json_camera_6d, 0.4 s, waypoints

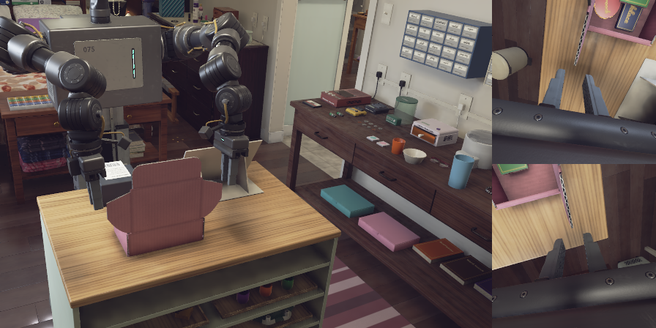R -347 87 1154, 6 94 34, 47 28 -84, 28. L -46 38 1308, -7 96 29, -47 -29 83, 28. Base. Camera 771, 7 -90 -43
{"right": {"position": [-0.347, 0.087, 1.154], "rotation": [0.880, -0.208, 0.426, 0.471, 0.277, -0.838], "gripper": 0.028}, "left": {"position": [-0.046, 0.038, 1.308], "rotation": [-0.878, 0.074, -0.473, -0.473, -0.285, 0.834], "gripper": 0.028}, "base": [0.000, 0.000, 0.000]}

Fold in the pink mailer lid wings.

{"right": {"position": [-0.309, 0.081, 1.174], "rotation": [0.881, -0.208, 0.426, 0.470, 0.277, -0.838], "gripper": 0.000}, "left": {"position": [-0.085, 0.045, 1.290], "rotation": [-0.878, 0.074, -0.473, -0.473, -0.286, 0.833], "gripper": 0.000}, "base": [0.000, 0.000, -0.001]}
